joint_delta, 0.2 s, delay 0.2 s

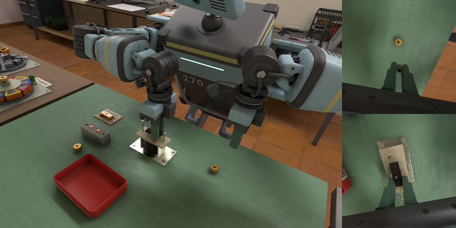R joints 129 13 -89 101 98 -91 -1, 441 12 78, 2 1 -100, -100 0 -2, 16. L joints 140 55 -91 127 109 -95 -17, 394 226 128, 0 -1 -100, -100 -2 0, 12. Torso joints 362. Base. Camera 855 302 502, -70 -42 -57, -55 83 6

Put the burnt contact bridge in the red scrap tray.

R539500523458540468464494 L500499500499500500500496 B500500500
